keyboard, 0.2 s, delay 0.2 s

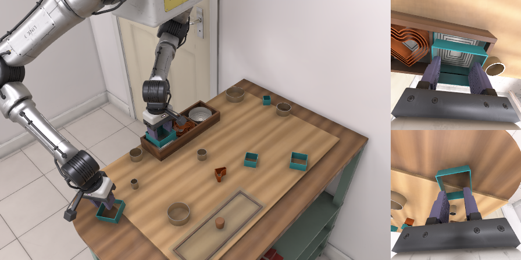R -297 850 654, 14 98 13, -95 9 29, 29. L -152 842 951, 0 100 0, -71 0 -70, 54. Base. Camera 928, -2 66 75, 100 3 0

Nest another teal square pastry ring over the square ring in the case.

R> d2 f12 w2 L> f11 z3
